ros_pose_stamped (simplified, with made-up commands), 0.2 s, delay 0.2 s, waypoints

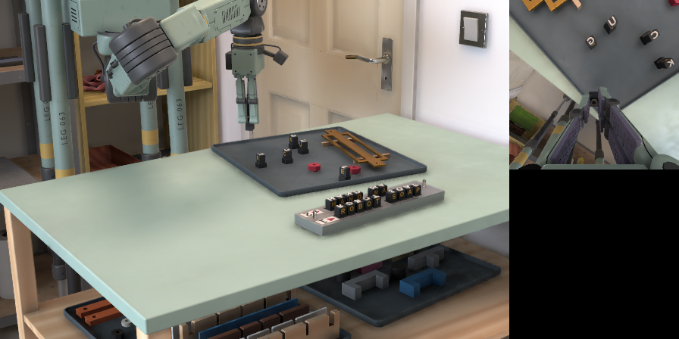R 350 227 79, 0 0 -100, 79 -61 0, 12. Base. Camera 2009 -460 534, -88 37 -31, 39 92 -2
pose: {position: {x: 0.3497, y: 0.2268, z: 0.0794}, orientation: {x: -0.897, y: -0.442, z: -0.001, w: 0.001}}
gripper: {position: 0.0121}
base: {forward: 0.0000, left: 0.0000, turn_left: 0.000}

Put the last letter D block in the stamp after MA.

pose: {position: {x: 0.3802, y: 0.2326, z: 0.0954}, orientation: {x: -0.898, y: -0.439, z: 0.000, w: 0.000}}
gripper: {position: 0.0079}
base: {forward: -0.0004, left: 0.0004, turn_left: 0.000}
